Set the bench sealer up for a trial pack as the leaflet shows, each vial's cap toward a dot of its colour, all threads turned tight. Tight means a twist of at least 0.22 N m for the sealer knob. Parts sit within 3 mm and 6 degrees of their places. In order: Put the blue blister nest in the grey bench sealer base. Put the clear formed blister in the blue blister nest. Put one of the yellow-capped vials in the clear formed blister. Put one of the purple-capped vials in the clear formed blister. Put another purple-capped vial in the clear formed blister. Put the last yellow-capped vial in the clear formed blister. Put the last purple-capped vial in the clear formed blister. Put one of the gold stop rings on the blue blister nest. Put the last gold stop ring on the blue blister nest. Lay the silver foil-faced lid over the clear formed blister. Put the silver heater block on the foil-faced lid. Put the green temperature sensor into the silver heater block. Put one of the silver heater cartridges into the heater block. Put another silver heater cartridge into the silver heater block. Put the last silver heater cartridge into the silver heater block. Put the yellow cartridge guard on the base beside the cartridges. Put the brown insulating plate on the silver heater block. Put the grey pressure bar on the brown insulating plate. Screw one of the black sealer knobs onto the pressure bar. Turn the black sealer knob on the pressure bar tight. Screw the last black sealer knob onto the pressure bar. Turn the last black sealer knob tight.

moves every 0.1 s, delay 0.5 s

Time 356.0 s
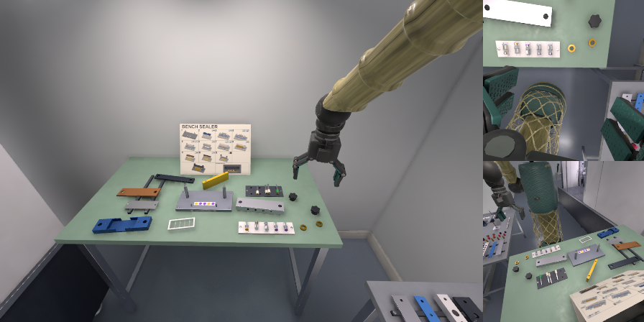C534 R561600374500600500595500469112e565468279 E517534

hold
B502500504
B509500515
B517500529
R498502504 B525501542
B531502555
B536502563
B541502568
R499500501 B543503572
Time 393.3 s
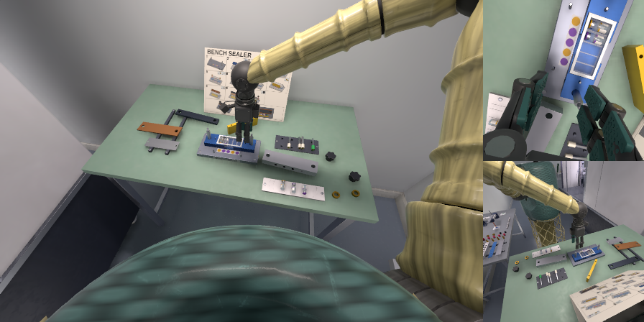C554 R509639380500600500521500598052e604516344 E497554

R541509469e538504475
R541508469e538505472
R541508469e539507470
R541509470499499499500e538509469
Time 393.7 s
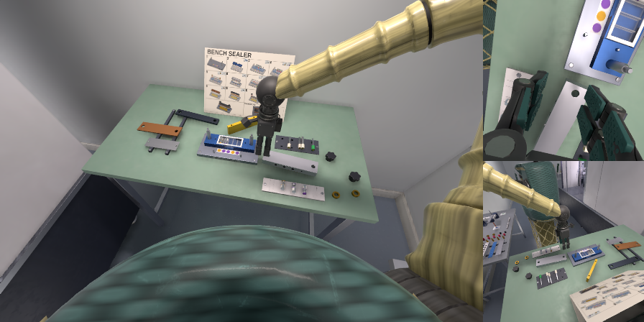C554 R527642367499600500520500598052e620516335 E497554

R540510471e538511467
R537511473e536512467
R533513475e531515471
R527515480500500499500
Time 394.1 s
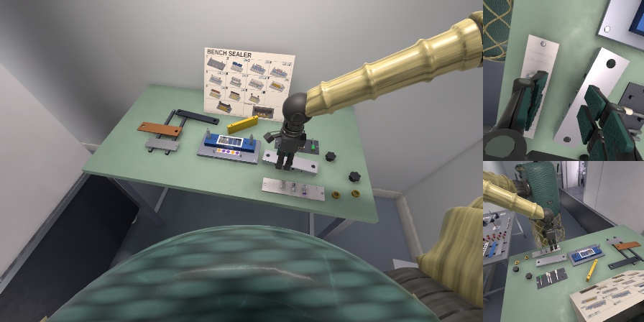C554 R545646353500600500520500598052e638518322 E497554

R518516487
R508515494
R502509498
hold
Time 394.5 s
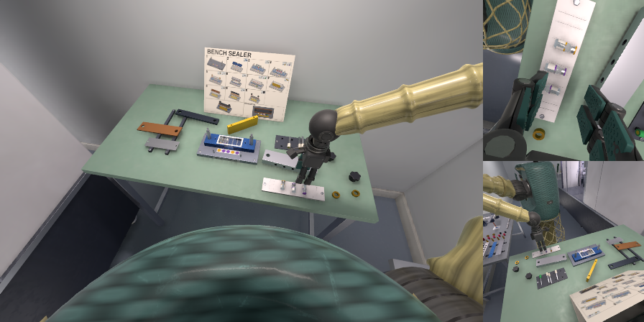C554 R560651341500600500519500598052e653525308 E497554

hold
hold
hold
hold
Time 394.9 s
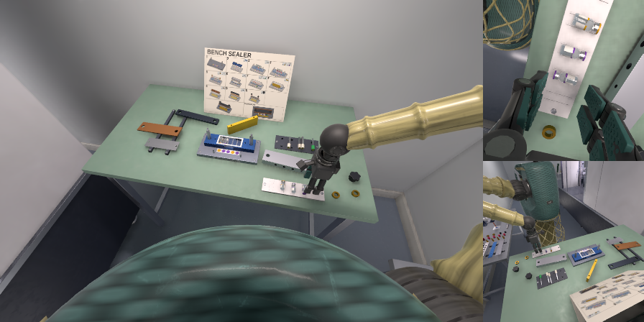C554 R566657337500600500519500598052e657529305 E497554

hold
hold
R499509500500501500500
R499518499500502500500
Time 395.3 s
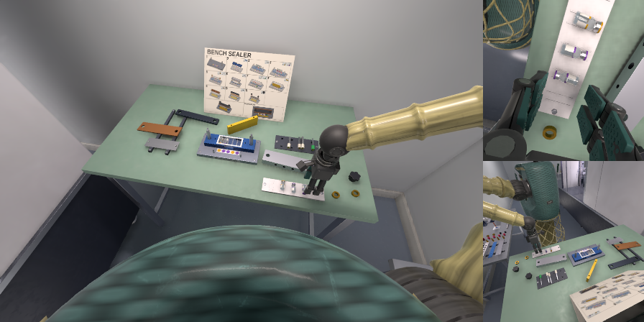C554 R566657337500600500519500598052e657528305 E497554

R500519500e499512509
R500514500
R500507499
hold
R499500500
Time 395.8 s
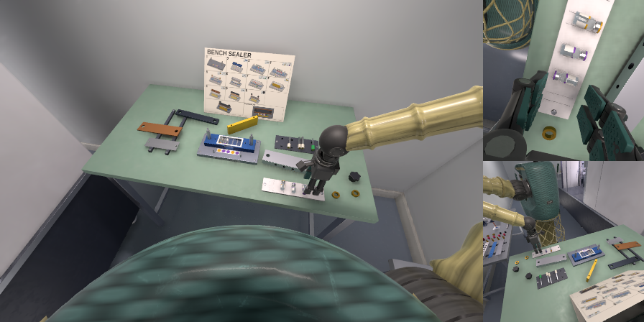C554 R565660337500600499520500598052e656530308 E497554

hold
R500500500500500500480
hold
hold
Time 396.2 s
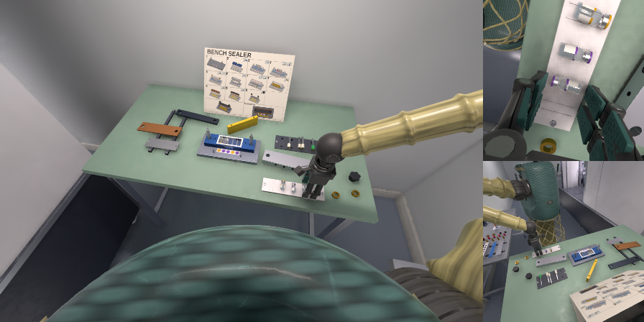C554 R566665337500600499521501598052e655533309 E497554

hold
R499498500
R497489501500500500494
R494479504
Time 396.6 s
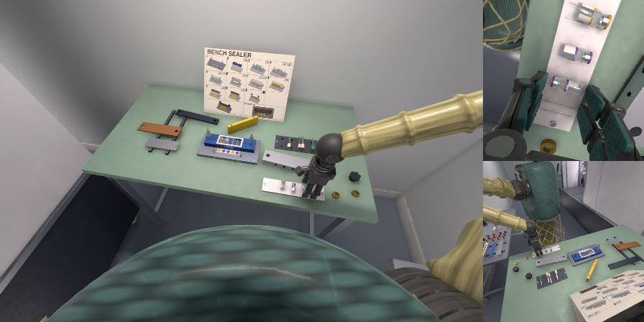C554 R566665337500600499521500598042e655533309 E497554

R483473512
R472473521e477480518
R463478529e467482529
R458483532e463484533
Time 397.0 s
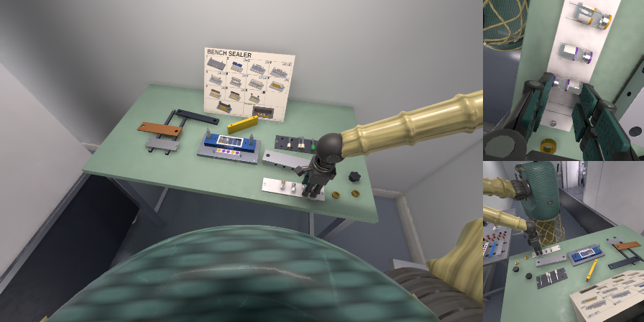C554 R565664337500600499521501598037e655531309 E497554

R457486533e460487533
R457487533e460490531
R456487533e461493529
R456487534e463494526
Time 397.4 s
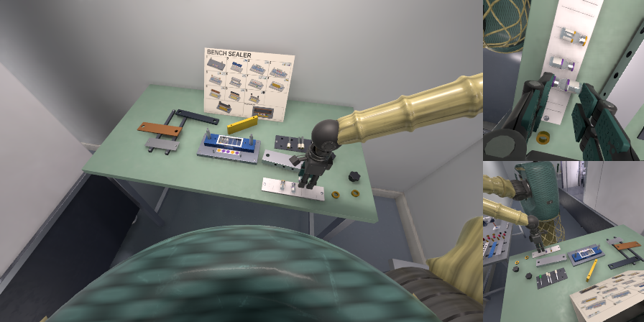C554 R557653344501600500521500598037e646523316 E497554

R456488534e463495524
R457488534e462498523
R457488533e463499521
R457487534e463501520
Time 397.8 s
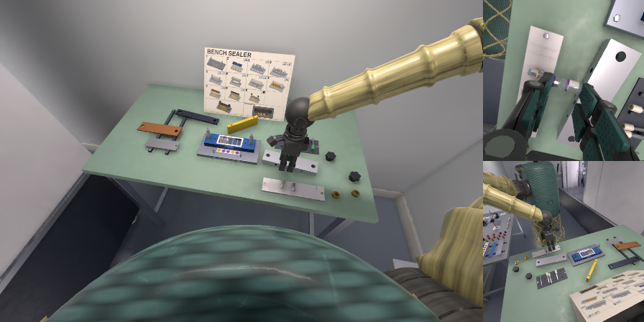C554 R539647358501600499521501598037e628518330 E497554

R457489533e463503519
R458492533e464504518
R462502530e464510519
R467513526e467514518
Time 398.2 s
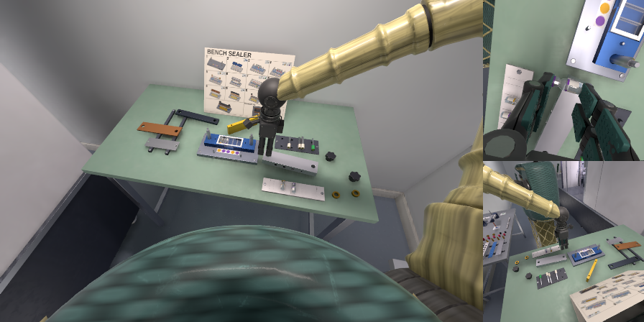C554 R520642373501600499521501598037e611517341 E497554

R477525518e474518516
R487530511e482519513
R495528505e490515509
R499521501e495512506
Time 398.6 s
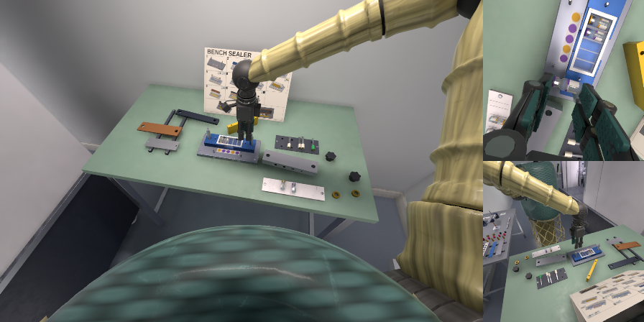C554 R502638388501600499521501598037e595519349 E497554

R501511499e500505502
R501504500
hold
hold
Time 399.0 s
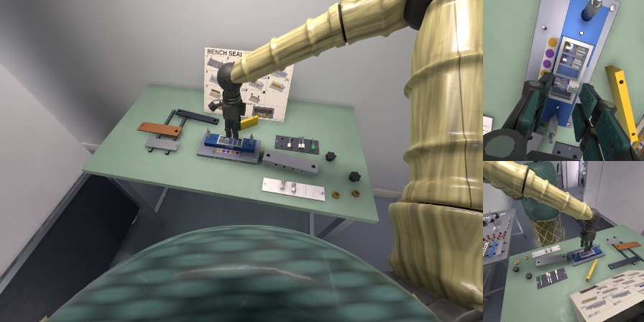C554 R493648395501600499521501598037e585527355 E497554

R500500499
hold
hold
R500500499
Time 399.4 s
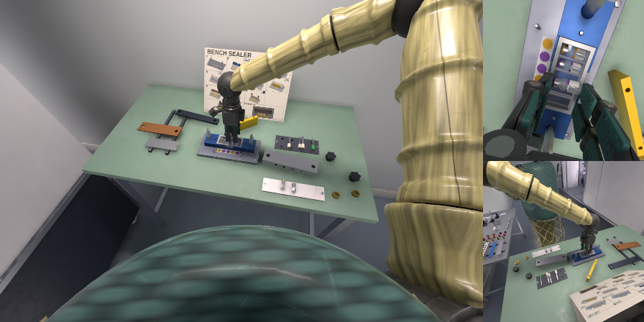C554 R493652395500600500521500598037e585529356 E497554

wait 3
R501503499
R501507499
R500509500
R500509500
R500508500
R500507500501499500500
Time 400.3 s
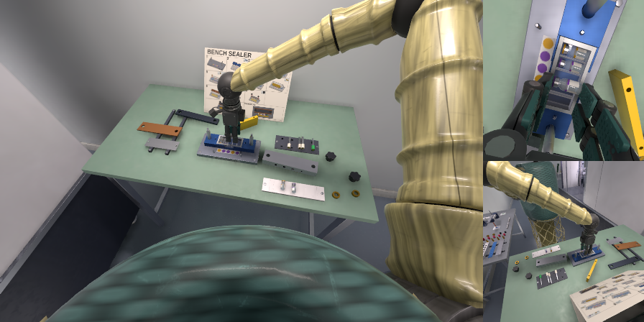C554 R493653395500600500521500598037e585529356 E497554

R500504500
hold
hold
hold
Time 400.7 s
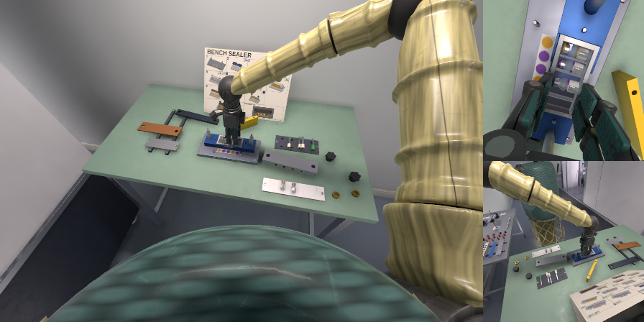C554 R493657395500600499521500598037e584530357 E497554

hold
R499500500
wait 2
R500500500
hold
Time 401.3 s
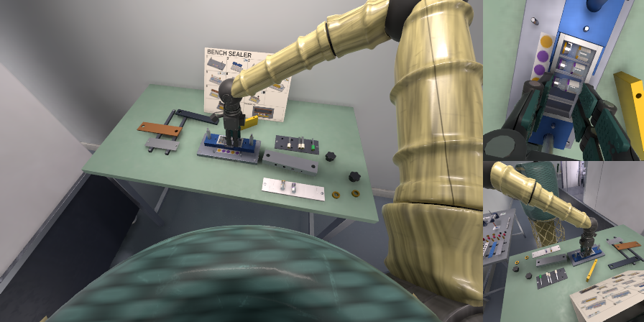C554 R493658395500600500520500598037e584531357 E497554

hold
R500500500500500500512
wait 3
R499494500500500500503
R500483500e506494496
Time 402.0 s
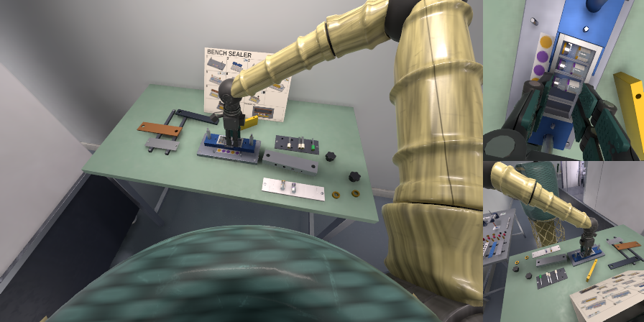C554 R493658395500600500520500598038e584531357 E497554

R502471497e511486492
R506461493e515478488
R513461484500501500500e522475484
R523470473
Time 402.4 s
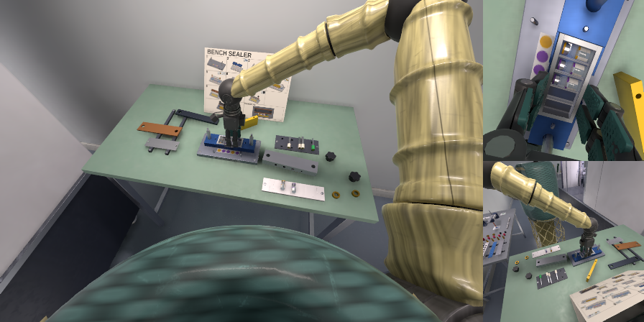C554 R493657395500600500520500598052e584530357 E497554

R532485465499501500500
R537500462499501500500e535489481
R537509461e534496483
R536513460499501500500e532497483
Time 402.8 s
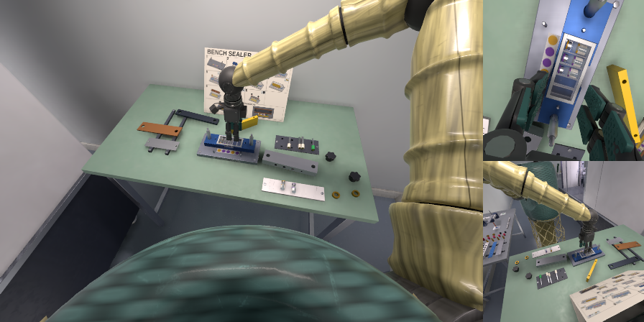C554 R496643392500600501520499598052e591522352 E497554

R536513460e531498483
R536513459499501499500e531501483
R535513460499501499500e530502483
R534514462e529503483
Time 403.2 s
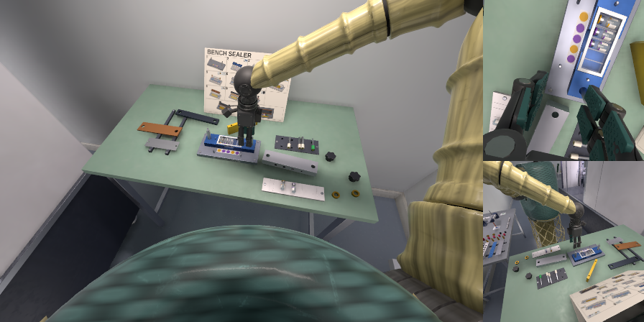C554 R510641376500600501522499598052e605516343 E497554

R531516466499501500500e526505485
R527518470e522508489
R520518478500501499500e515510495
R511517487500501499500
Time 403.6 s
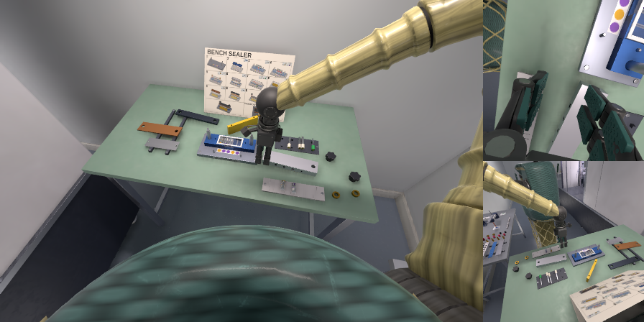C554 R526646358500600500523500597052e619515335 E497554

R504513494
R501506499
R500501500
hold
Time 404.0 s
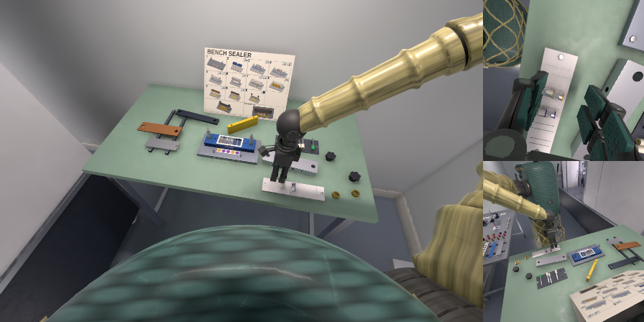C554 R537654345499600500524500597052e629519330 E497554

hold
R499509500
R498517499
R498518499
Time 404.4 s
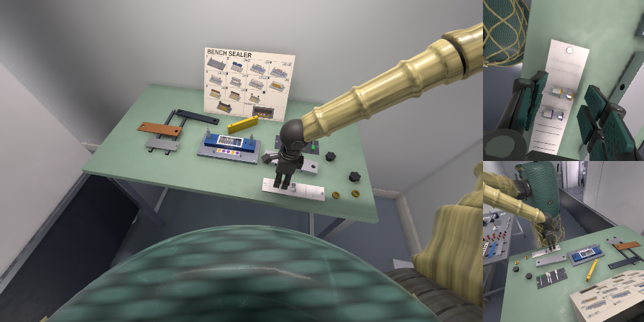C554 R539657344500600500525500597052e629521331 E497554

R499514500
R500507500
R500502499e502504500
Re503503499
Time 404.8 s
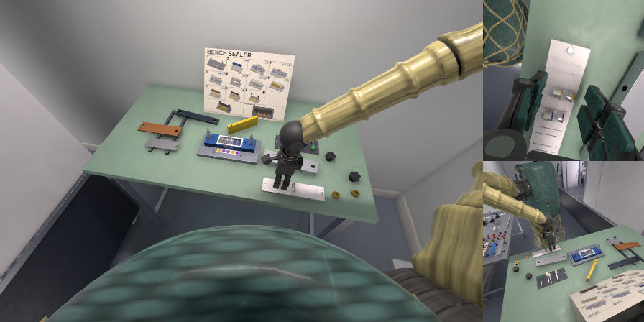C554 R538661344500600500525500597052e627523334 E497554

hold
R500500500500499500480
hold
R499500500500500500500
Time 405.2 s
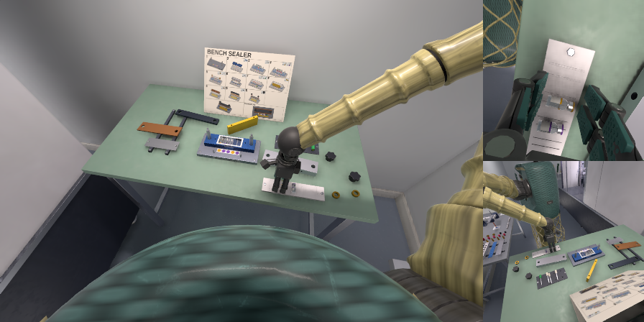C554 R538665343500600500525500597052e626525336 E497554

hold
R500498500
R500489500500501500500
R498479501500503500494
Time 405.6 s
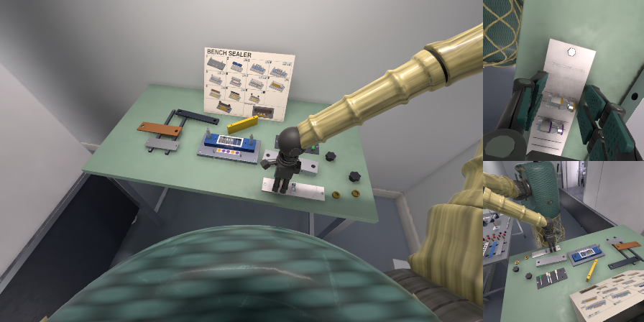C554 R538665343500600500524500597038e626525335 E497554

R494471506500511500500e503483489
R490468511500520500500e501484491
R487475516500527499500e494487498
R485485518500532499500e486491505
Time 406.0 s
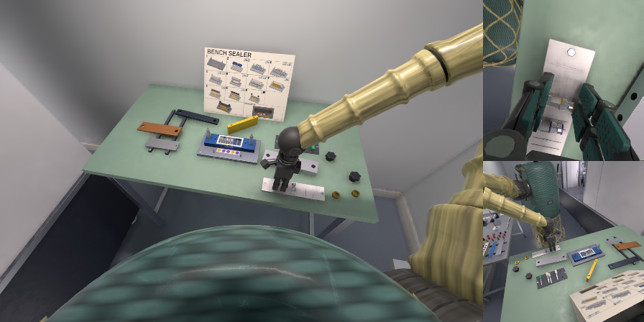C554 R538663343500600500525500597037e627524334 E497554

R484491519500534500500e484494507
R484494519500533500500e484495508
R484495519500533500500e483496509
R484496519500533500500e482495509
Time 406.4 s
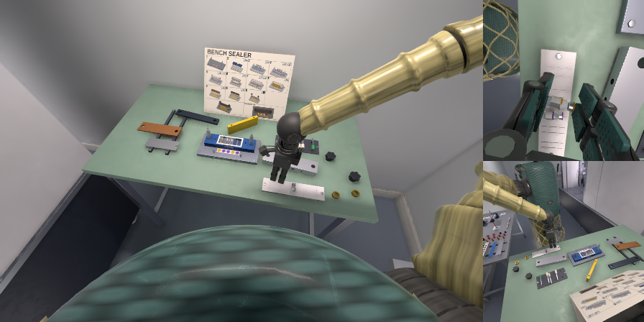C554 R535651348500600500550500587037e626518331 E497554

R484496519501534500500e482494508
R484495518501534500500e482494507
R484495518501533500500e481493507
R484495519500533500500e481493507
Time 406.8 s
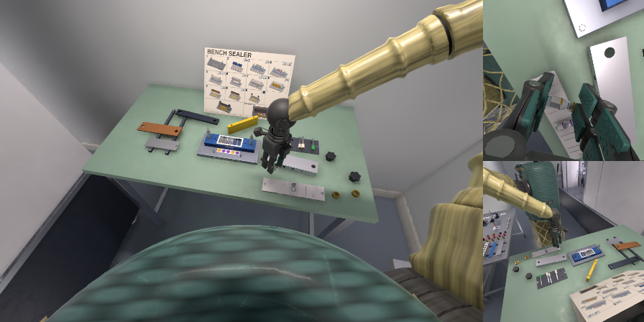C554 R528648356501600499586500551037e619515335 E497554

R484495519500533500500e480493506
R484495519501533500500e480494506
R485495518501534500500
R485495518500534500500
